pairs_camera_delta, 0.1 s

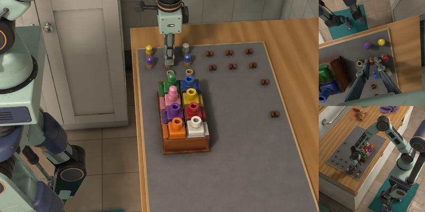R 28 -146 1434, 1 66 75, -8 -75 65, 17. Base. Camera 1037, 0 -65 -76

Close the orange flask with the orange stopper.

position x=+0 y=-7 z=-8 grip=-7
